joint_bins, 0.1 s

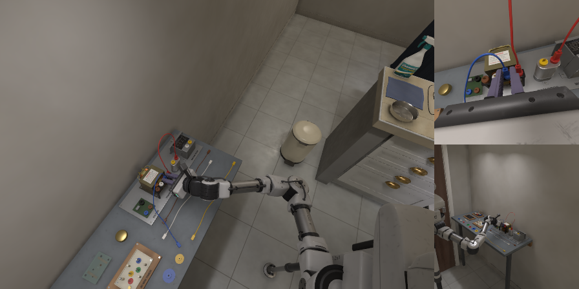R joints 77 74 -81 115 38 -59 47, 850 -176 111, 87 -8 -50, -9 -100 -1, 15. Torso joints 607. Base. Camera 575 115 960, 15 -53 -84, -92 -38 7

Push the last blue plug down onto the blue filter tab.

130 128 128 131 128 127 128 35 128 128 128 128
